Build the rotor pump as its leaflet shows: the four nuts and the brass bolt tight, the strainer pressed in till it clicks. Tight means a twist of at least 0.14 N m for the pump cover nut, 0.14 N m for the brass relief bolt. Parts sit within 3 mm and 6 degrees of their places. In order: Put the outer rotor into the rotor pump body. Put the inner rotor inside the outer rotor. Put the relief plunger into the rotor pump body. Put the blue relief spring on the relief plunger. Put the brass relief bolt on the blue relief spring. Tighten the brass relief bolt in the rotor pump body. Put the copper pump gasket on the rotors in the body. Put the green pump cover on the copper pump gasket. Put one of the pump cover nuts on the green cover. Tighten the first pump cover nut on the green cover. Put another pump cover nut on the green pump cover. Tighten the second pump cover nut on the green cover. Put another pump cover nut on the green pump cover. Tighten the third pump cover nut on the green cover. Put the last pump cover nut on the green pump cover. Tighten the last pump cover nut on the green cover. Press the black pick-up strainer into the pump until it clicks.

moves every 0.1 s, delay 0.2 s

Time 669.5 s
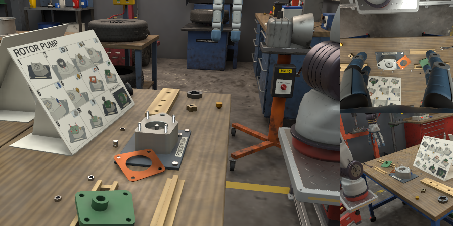C521 R530526439501600500482500402126t518426647i518574647m482574647r482426647e621445453

hold
R500500510t500504500i500496500m500496500r500504500
R499501527500499500500t500507500i500493500m500493500r500507500
R499508543500497500500t500509500i500491500m500491500r500509500
R498519553501497500500t500510500i500490500m500490500r500510500
R498527558501497500500t500508500i500490500m500490500r500510500
R498529560501497500500t500507500i500490500m500490500r500510500
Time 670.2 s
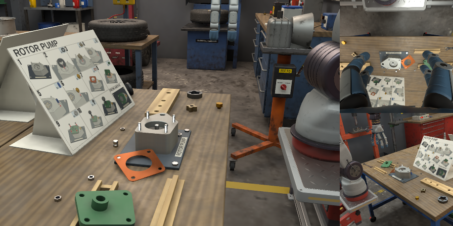C521 R529529454501600499485500401110t518437647i518563647m482563647r482437647e621445448

R498529560501496500500t500505500i500489500m500489500r500511500
R498529560501496500500t500506500i500489500m500489500r500511500
R498529560502497500500t500506500i500489500m500489500r500511500
R498528560502497500500t500507500i500490500m500490500r500510500
R498528560502497500500t500508500i500496500m500496500r500504500
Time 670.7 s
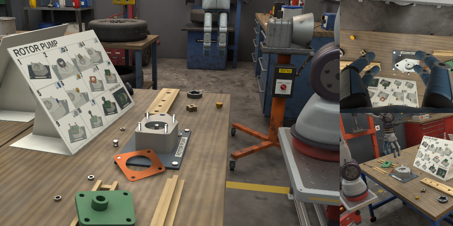C521 R528545487501600499491499400080t518449647i518545647m482545647r482455647e605443446

R498529560501496501500t500509500i500497500m500497500r500503500
R498529560501496501500t500498500i500498500m500498500r500502500
R497529561501497500500t500506499i500483497m500483497r500517497
R497529561502497500500t500501500i500499500m500499500r500501500
R498529560502497500500t500504500i500503500m500503500r500497500
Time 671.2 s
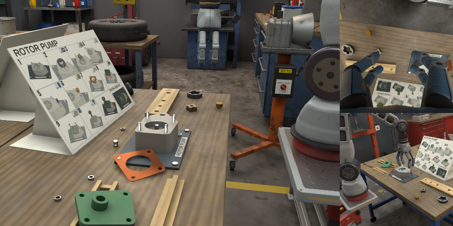C521 R527558514500600499497499400066t518455647i518537646m482537646r482463646e586444461

R498528560501496500500t500502500
R497529560501496500500
R497529560501497500500
R498529560501497500500
R498529560501497500500
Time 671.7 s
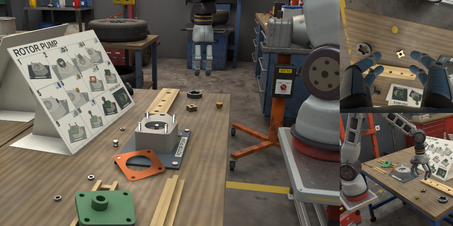C521 R526573544500600499503499400064t518460647i518539646m482539646r482461646e572452485

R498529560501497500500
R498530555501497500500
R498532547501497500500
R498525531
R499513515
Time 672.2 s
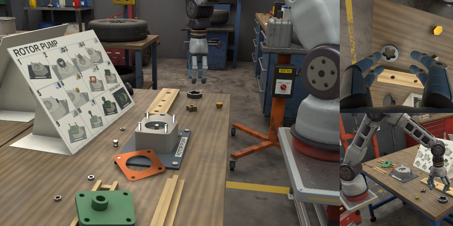C521 R525588572500600499508499400064t518460647i518540646m482540646r482461646e564467508

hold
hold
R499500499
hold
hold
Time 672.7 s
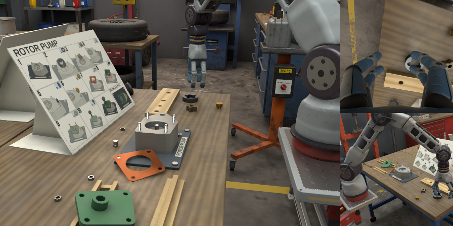C521 R525591576500600500509500400064t518460647i518540646m482540646r482461646e563470511

R494494484501499500500
R488490469501498500500
R485493465
R488503472500499500500
R493504483
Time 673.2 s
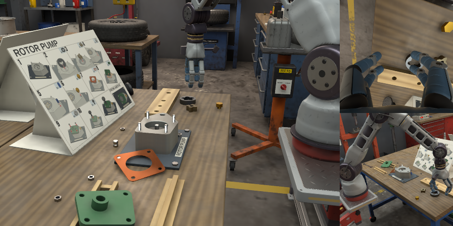C521 R521589565500600501510501401064t518460647i518540646m482540646r482460646e562466505

hold
hold
R500500500
R499500497
R494500484499502501500
R489500473499504501500
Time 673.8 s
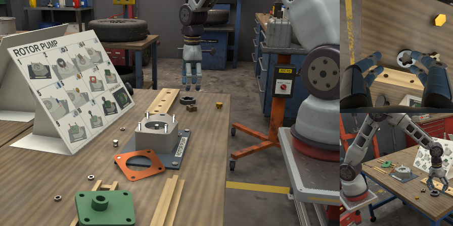C521 R519590562500600501511501401064t518460647i518540646m482540646r482460646e561465503

R491500477
hold
hold
hold
R500509500500501500500
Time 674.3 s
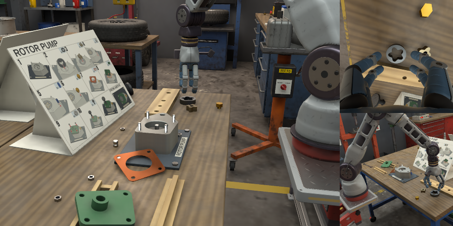C521 R516590554499600500507500400064t518460647i518540646m482540646r482460646e560463499

R500518500
R500521500499501499500
R500518501
R500516501500500500500
R500515500t500502500i500498500m500498500r500502500
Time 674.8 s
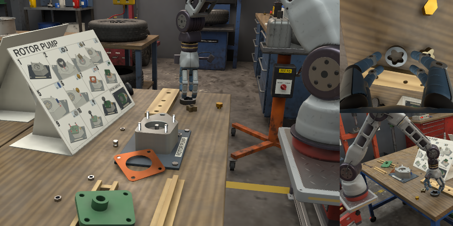C521 R516596554500600499506499400064t518460647i518540646m482540646r482460646e557466502

R500509500t500505500i500495500m500495500r500505500
Rt500508500i500491500m500491500r500509500
Rt500510500i500490500m500490500r500510500
Rt500504500i500497500m500497500r500503500
Rt500509498i500486497m500487497r500513497
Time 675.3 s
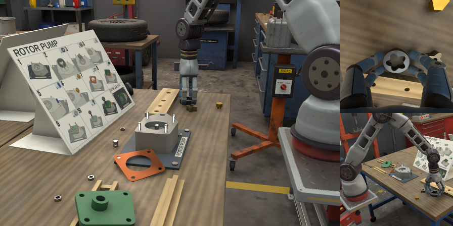C521 R516601555500600500506500400049t518468647i518532647m482532647r482468647e556468504

Rt500522493i500469489m500469489r500530489
Rt500532487i500455479m500456479r500544479
hold
Rt499531487
hold
Ri500456479
hold
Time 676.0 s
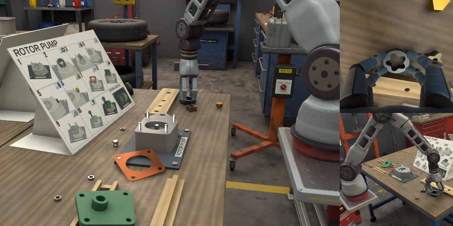C521 R516601555500600500506500400043t519471646i518530646m482529646r482471646e556468504

hold
R497485490
R494472478500501500500
R489470460500503500500
R486480448500505500500
R484485440500505500500
R483486439499504500500
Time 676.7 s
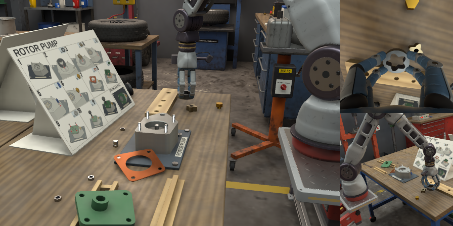C521 R512591537500600500501500400043t519471646i518530646m482529646r482471646e558460492

R483486439499504500500
R483486439499505500500
R483486439499505500500
R483486439499505500500
R483486439499505500500
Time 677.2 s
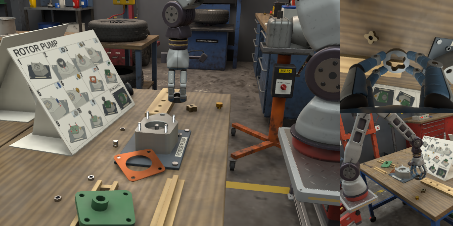C521 R504584509500600500494500400043t519471646i518530646m482529646r482471646e559453474

R483486439499505501500
R483486439499504501500
R483486439499504500500
R483488439499505500500
R484492442499505500500
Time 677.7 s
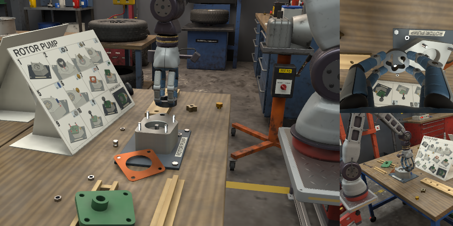C521 R496577478500600500486500401043t519471646i518530646m482529646r482471646e562449459

R488508459
R493523480
R498522494
hold
R500500500499500501500
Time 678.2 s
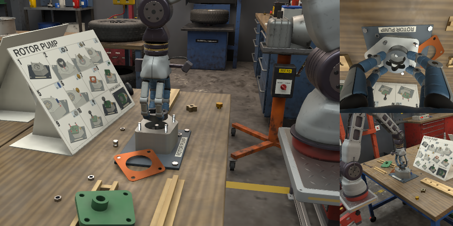C521 R491583461500600500482500402043t519471646i518530646m482529646r482471646e557451454

hold
hold
R500503499500499499500i501456479m501458480r501542480
R500506498i501456479m501458480r501542480
R499508498500499499500i501456479m501458480r501542480
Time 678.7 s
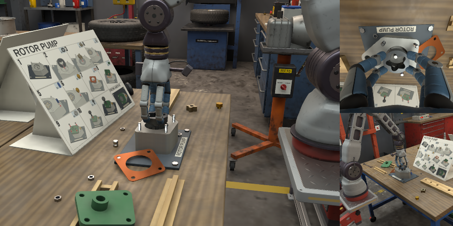C521 R491583461500600499482499402043t519471646i518530646m482529646r482471646e556451454

R500508499i501456479m501458480r501542480
Ri501456479m501458480r501542480
R500502500i501456479m501458480r501542480
Ri502456479m502458480r502542480
Ri502456479m502458480r502542480
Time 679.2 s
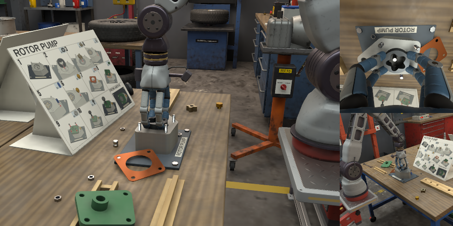C521 R491586460501600499483499401043t519471646i518530646m482529646r482471646e554452454

Rt499523492i501465486m501467487r501533487
Rt500508498i500487497m500488497r500512497
R500500500500499500500t500499500i500500501m500500501r500500501
Ri500501500m500501500r500499500
hold
Rt500500499
Rt500498500i500502500m500501500r500498500
Rt499495500i500505500m500505500r500495500
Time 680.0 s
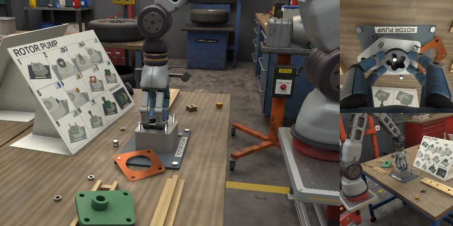C521 R491586460501600499484499401048t520468646i518532646m482531646r482469646e554452454

R500498500i500506500m500506500r500493500
R500491500i500504500
R500482501t500501501i500498501m500498501r500501501
R502470505t500506501i500493501m500493501r500507501
R505465513500498500500t500509500i500490500m500490500r500511500
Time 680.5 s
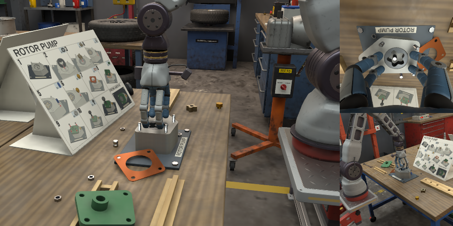C521 R491583460501600499484499401057t519464646i518537646m482536646r482463646e556451454

R510479531500493500500t500505500i500495500m500495500r500505500
R516501549500488500500t500505500i500494500m500495500r500505500
R520515560500486500500t500503500i500494499m500494499r500505499
R520516561501486500500t500513497i500481495m500481495r500519495
R520517561501486500500t500501500i500499500m500499500r500501500
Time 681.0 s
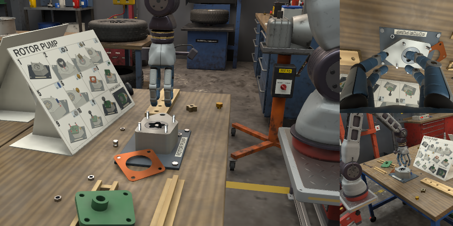C521 R498577481500600498500498400034t519474646i518524646m482524646r482475646e564449459

R521516560501486500500m500505501
R521517560502486500500
R520517560502486500500
R521517561501486500500
R520517560501486500500i500501500
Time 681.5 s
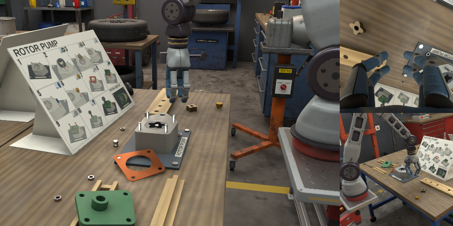C521 R507585509500600499522499402034t519475646i518525647m482525646r482475646e561452474

R518520554502487500500
R515522544502490499500
R509516526501494499500
hold
hold
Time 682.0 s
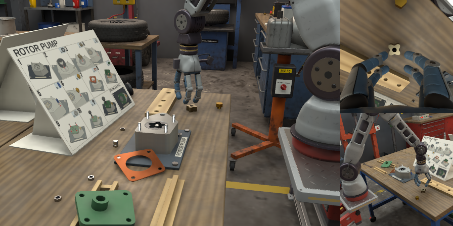C521 R516594533500600499540499408035t519475646i518525647m482525646r482475646e559459489

hold
R499507497501501500500
R498515495
R498518496500501501500
R499515499t500501500i500498500m500499500r500501500
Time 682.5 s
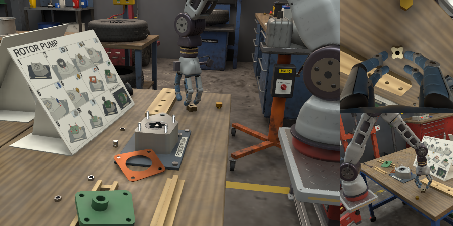C521 R515597532500600500540500408035t519475646i518525647m482525646r482475646e557460490

R499509500500500500500t500505500i500495500m500495500r500505500
Rt500508500i500491500m500492500r500508500
Rt500505500i500495500m500491500r500510500
Rt500505500i500495500m500496500r500505500
Rt500501500i500498500r500501500
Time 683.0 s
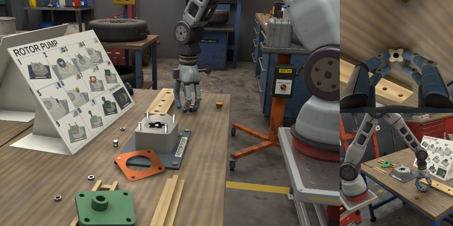C521 R515601531500600500540500408023t519481647i518520647m482517646r482483646e555462492

Rt500509497i500486495m500490496r500510496
Rt500515494i500477491m500481492r500519492
Rt500516493i500476489m500481491r500519491
Rt500515494i500480492m500491496r500509496
Rt500513495i500483493m500495498r500505498
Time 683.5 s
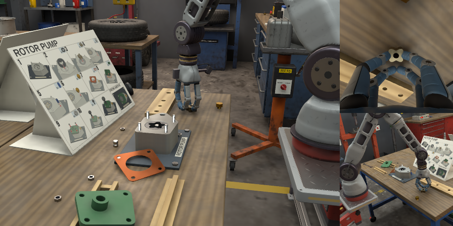C521 R515601531500600500540500408019t519482646i518517646m482506642r482495642e555462492

Rt500512496i500483494m500496499r500504499
Ri500484494r500504499
R499498498t500511496i500485494m500497499r500503499
R495488486500499500500i500485495
R489477471500498500500t500510496i500486495m500498499r500502499
R484473456500497500500
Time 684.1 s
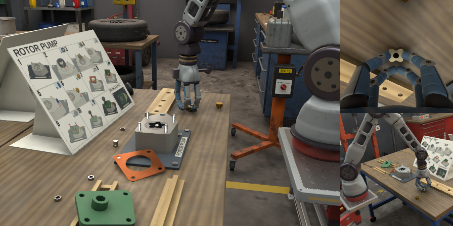C521 R513598528500600500541500409019t519482647i518518647m482507643r482494643e555461490

R481476448500496500500t499511496i500484494m500496498r500504498
R480478445500496500500t499513495i500482492m500494497r500506497
R479479444499496500500t500514494i500479491m500492496r500508496
R479480444499496500500t500516493i500477490m500490495r500510495
R479480444499495500500t500518492i500475489m500488494r500512494
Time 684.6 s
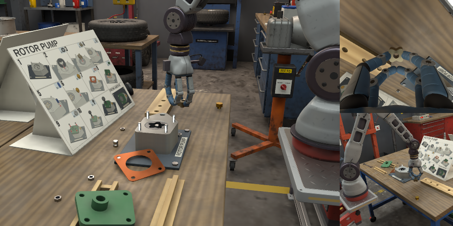C521 R504586501500600501546501411019t518482646i518517647m482506642r482494642e559453472

R479479445499495500500t500519492i500473488m500486493r500514493
R479479445499496500500
R479479444499496500500
R479481445499496500500m500487494r500513493
R481490450499496500500
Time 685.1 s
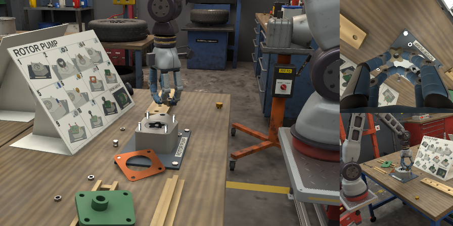C521 R494577476500600501553501415018t518483646i518517647m482506642r482495642e562449458

R484503458499497500500
R490519474t500517493i500475489m500488494r500512494
R496528490
R499522499
R500509500500500501500
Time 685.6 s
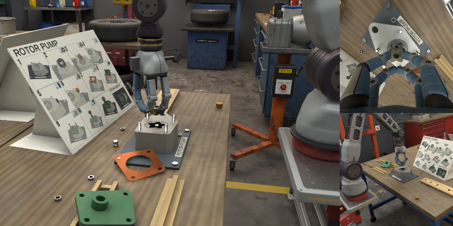C521 R488580459501600501556500417018t518483646i518517647m482506642r482495642e556452453

hold
hold
R500502500500499499500
R500505500
R500508500500499499500
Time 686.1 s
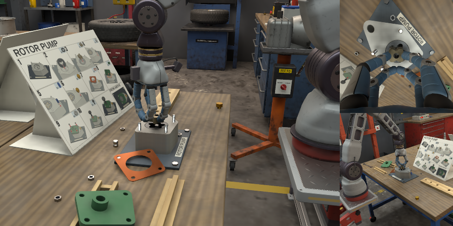C521 R488583459500600501556500417018t518483646i518517647m482506642r482495642e554452453

R500508500
hold
R500502500
hold
hold
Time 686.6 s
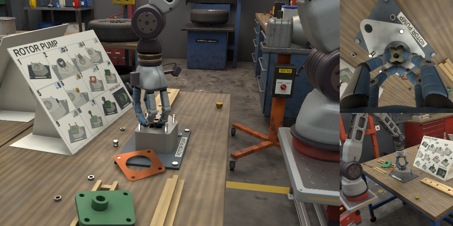C521 R488586459501600500557500418018t518483646i518517647m482506642r482495642e552453453

Rt500509497i500487496m500494498r500506498
Rt500501500i500499500m500499500r500501500
Rt500499500i500501500m500501500r500499500
R500500500501499500500
Rt500500499i500500499m500501499
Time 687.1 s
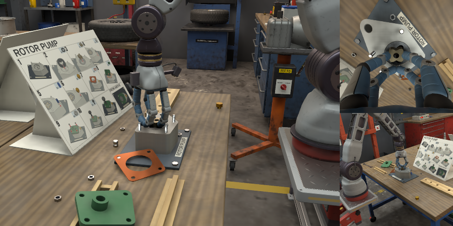C521 R488586459501600500557500418022t518481647i518519647m482507643r482493643e551453453

R500497500500500500500t500499499i500501499r500499499
R500483500t500496500i500504500m500507501r500493501
R499468501500502500500t500500501i500500501m500507502r500492502
R491464501500510500500t500502500i500499500m500508503r500492503
R481473502500521500500r500494503
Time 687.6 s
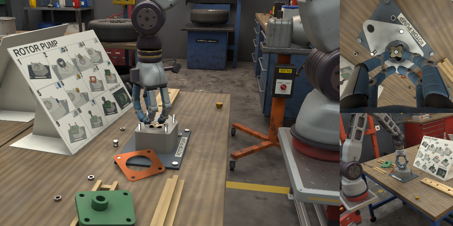C521 R488580459501600501557500418027t518479647i518521647m482512644r482488644e556451453

R469497504499535500500t500501500m500504502
R460519505499545500500
R456535506499550501500r500499500
R458536506500550501500r500499500
R465538505500544501500m500501500
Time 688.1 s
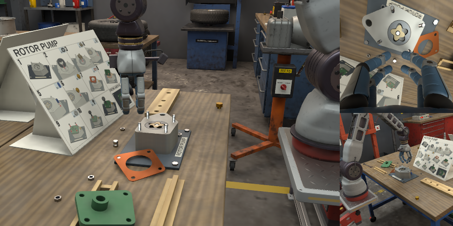C521 R472580461501600500498500400022t518481647i518519647m482518646r482482647e544457454

R472536504500535501500
R485523502500521502500
R494509501500508501500
hold
R500500500
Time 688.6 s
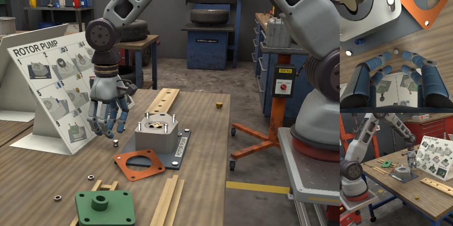C521 R460594462500600500450500414022t518481647i518519647m482519646r482481647e530467456

hold
hold
R500508500
R500515500
R500518500
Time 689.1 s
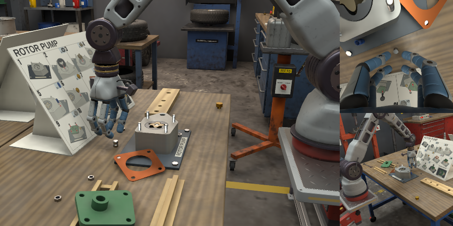C521 R460595462500600500450500413022t518481647i518519647m482519646r482481647e530468456

R500514500t500502500i500498500m500499500r500502500
R500509500t500505500i500495500m500496500r500505500
Rt500505500
Rt500505500i500495500m500495500r500505500
Ri500495500m500495500r500504500
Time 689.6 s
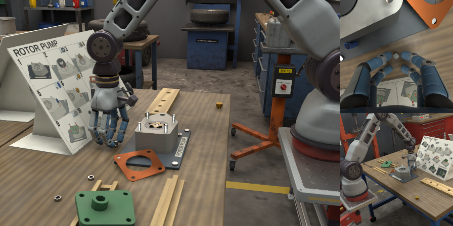C521 R460601462500600500450500413013t518486647i518515647m482516646r482486647e527470456

Rt500503499i500496499m500497499r500504499
Rt500507496i500489495m500491496r500510495
Rt500511494i500484492m500487493r500514493
Rt500511495i500485493m500489495
Rt500511495i500485493m500491496r500509496
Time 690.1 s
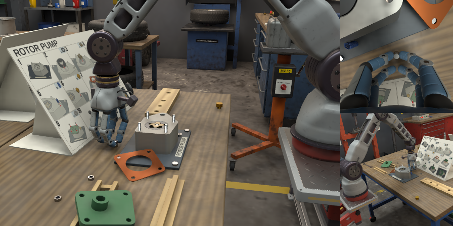C521 R460601462500600500450500413008t518488646i518512646m482507643r482495643e527470456

Rt500512495i500484493m500491496
R500497501m500490496r500509496
R502482502i500483492r500510495
R506466504500501500500t500512495m500490495
R519457512500503500500
R533458521500506500500
R542460527500507500500m500490495
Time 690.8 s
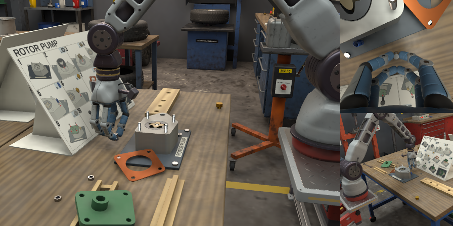C521 R462592463500600500449500414008t518488646i518512646m482507643r482495643e534464456

R544463528500507499500
R545464529500507499500
R544468528500507499500
R535490523500506500500
R523515516500504499500
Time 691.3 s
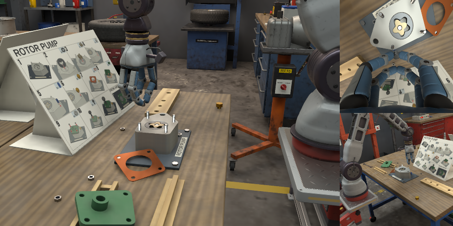C521 R483572477500600500439500421008t518488646i518512646m482506643r482495643e559451459

R511532508500502499500
R504534503
R501523500
R500509500
hold
